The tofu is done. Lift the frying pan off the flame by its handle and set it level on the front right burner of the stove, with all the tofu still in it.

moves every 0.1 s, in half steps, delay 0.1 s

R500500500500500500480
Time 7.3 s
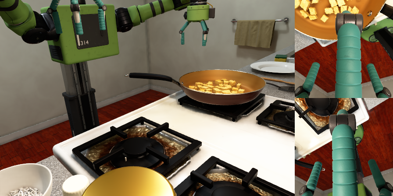C521 R457506375500600500427500431102e392462395 L545529470500600500427500431102e538484538

R506506513499496498500
R517514532499492498500
R534528558499486496500
R549538585496480495500
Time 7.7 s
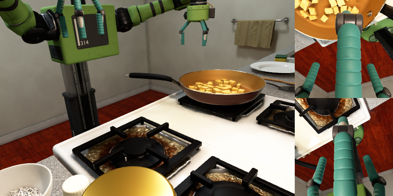C521 R459507378501600500430500429082e392462395 L545529470500600500427500431102e538484539

R559546605496474493500e521494506
R563548618495472491500e528490510
R565548622497470490500e537490511
R565548622497470490500e546492512
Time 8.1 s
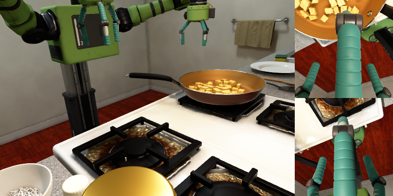C521 R469514395505600497440501420082e396461397 L545529470500600500427500431102e538484538

R565548622497470490500e556494516
R565548622497472490500e563494520
R565548622497472490500e571496523
R565550622497472490500e576498528
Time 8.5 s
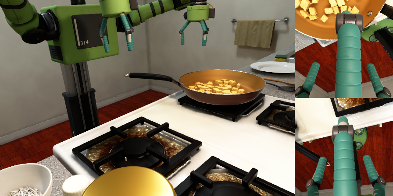C521 R479522414510599496453501412082e406459399 L545529470500600500427500431102e538484538

R565550622497470490500e582500532
R565552622497470490500e586504537
R566556619497470490500e589508543
R567558617497470490500e591512548
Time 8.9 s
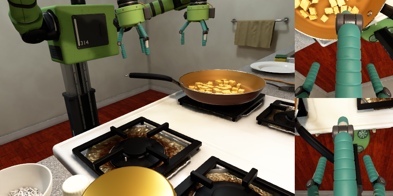C521 R489530433515599496468501405082e419460405 L545529470500600500427500431102e538484538

R564562607497472490500e587518549
R560560596497474490500e581522548
R550556576498478492500e568522541
R539546557498484494500
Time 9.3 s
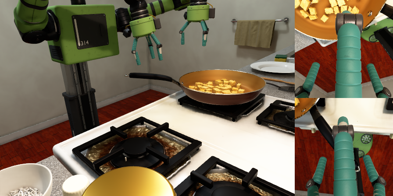C521 R499539448520598496482500402082e432462413 L545529470500600500427500431102e538484538

R526534536499488496500
hold
hold
hold
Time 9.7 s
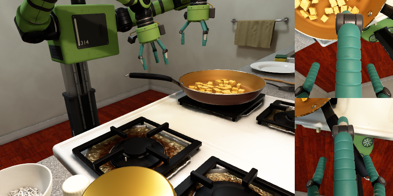C521 R502543453522598497487500401082e437464415 L545529470500600500427500431102e538484539

hold
R505532496
R512562492
R520598491
R525612492
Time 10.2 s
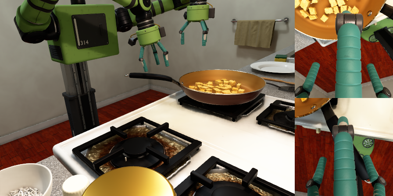C521 R503549452522598497487500401082e439468415 L545529470500600500427500431102e538484539

R525614494
R524604496e537558511
R518582498e529544512
R513558500
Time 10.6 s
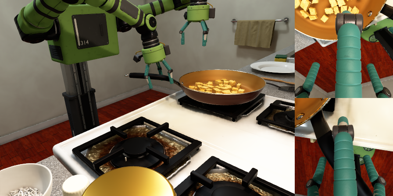C521 R507566451522598497487500401082e446478417 L545529470500600500427500431102e538484539

R508532499
hold
hold
R499502498
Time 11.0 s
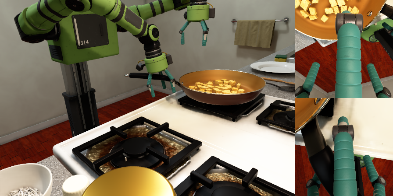C521 R508571451522598497487500401082e447480417 L545529470500600500427500431102e538484539

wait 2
R500500500
R500500500500500500460
R500500500500500500460
R500500500500500500460
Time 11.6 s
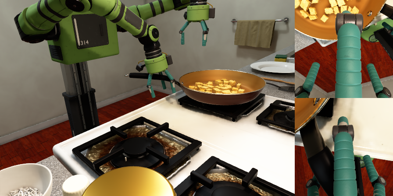C521 R508572451522598497487500401072e447480417 L545529470500600500427500431102e538484539

R500500500500500500460
R500500500500500500461
hold
hold
